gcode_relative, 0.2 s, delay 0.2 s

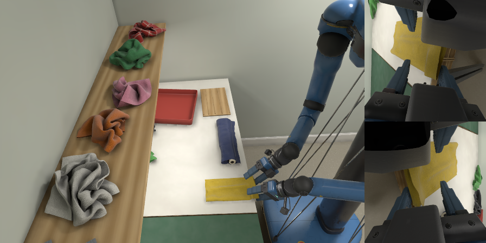R 398 40 783, 75 19 -63, 64 -1 77, 60. L 398 123 783, 74 -24 -62, -64 0 -77, 60. Base. Camera 630 775 1855, 6 -73 -68, -100 -1 -8

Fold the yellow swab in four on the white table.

T1 G91 G1 X-4.2 Y0.1 Z-3.2 A0.1 B0.1 C0.1 S32.2
T2 G91 G1 X-4.5 Y0.1 Z-3.5 A0.0 B0.0 C0.0 S29.8
